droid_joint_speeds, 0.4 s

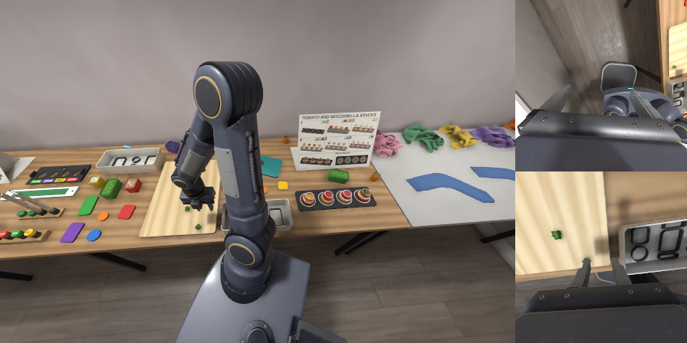R joints 3 13 -14 133 -31 33 78, 301 -292 889, -1 0 -100, -93 -36 1, 40. L joints 68 -13 66 81 -8 103 -5, 335 271 1249, 0 0 -100, 0 -100 0, 110. Torso joints 517. Base. Head -70 52. Camera -3 -71 1524, 21 -58 -79, -94 -34 0

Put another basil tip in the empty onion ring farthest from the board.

[-0.34, 0.70, -0.07, -0.10, -0.17, -0.47, 0.63, 0.64, 0.00, 0.00, 0.00, 0.00, 0.00, 0.00, 0.00, 0.00, 0.000, 0.000, 0.000, 0.000, 0.00, 0.00]
